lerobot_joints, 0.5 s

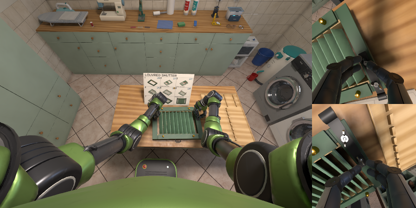R joints 20 20 60 28 -89 94, 516 -351 85, -26 -12 -96, -36 -91 21, 10, tips 0 -14 146, 12 13 146, -12 13 146. L joints -28 23 55 -29 -87 -92, 506 20 83, -26 -8 -96, 49 85 -20, 11, tips 0 15 145, 12 -13 147, -12 -14 147. Torso joints 830. Base. Camera 101 -1 998, 49 1 -87, 2 -100 0
{"right_j1.pos": 19.7, "right_j2.pos": 20.1, "right_j3.pos": 59.8, "right_j4.pos": 28.3, "right_j5.pos": -88.7, "right_j6.pos": 94.3, "right_grip.pos": 8, "right_thumb_x.pos": 0.0, "right_thumb_y.pos": -14.1, "right_thumb_z.pos": 145.6, "right_index_x.pos": 11.5, "right_index_y.pos": 13.2, "right_index_z.pos": 146.3, "right_middle_x.pos": -11.5, "right_middle_y.pos": 13.1, "right_middle_z.pos": 146.3, "left_j1.pos": -28.4, "left_j2.pos": 23.0, "left_j3.pos": 55.0, "left_j4.pos": -28.8, "left_j5.pos": -87.0, "left_j6.pos": -92.4, "left_grip.pos": 9, "left_thumb_x.pos": 0.0, "left_thumb_y.pos": 14.7, "left_thumb_z.pos": 145.3, "left_index_x.pos": 11.5, "left_index_y.pos": -13.3, "left_index_z.pos": 146.6, "left_middle_x.pos": -11.5, "left_middle_y.pos": -13.7, "left_middle_z.pos": 146.7, "t1.pos": 830.0, "forward.pos": 0.0, "left.pos": 0.0, "turn_left.pos": 0.0}

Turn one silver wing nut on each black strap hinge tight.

{"right_j1.pos": 13.1, "right_j2.pos": 19.9, "right_j3.pos": 59.9, "right_j4.pos": 2.9, "right_j5.pos": -109.6, "right_j6.pos": 29.0, "right_grip.pos": 8, "right_thumb_x.pos": 0.0, "right_thumb_y.pos": -14.9, "right_thumb_z.pos": 145.0, "right_index_x.pos": 11.5, "right_index_y.pos": 13.1, "right_index_z.pos": 146.4, "right_middle_x.pos": -11.5, "right_middle_y.pos": 12.6, "right_middle_z.pos": 146.4, "left_j1.pos": -22.1, "left_j2.pos": 23.5, "left_j3.pos": 54.3, "left_j4.pos": -2.7, "left_j5.pos": -107.9, "left_j6.pos": -27.7, "left_grip.pos": 9, "left_thumb_x.pos": 0.0, "left_thumb_y.pos": 15.5, "left_thumb_z.pos": 145.1, "left_index_x.pos": 11.5, "left_index_y.pos": -13.1, "left_index_z.pos": 146.8, "left_middle_x.pos": -11.5, "left_middle_y.pos": -13.1, "left_middle_z.pos": 146.8, "t1.pos": 829.9, "forward.pos": 0.0, "left.pos": 0.1, "turn_left.pos": 0.0}
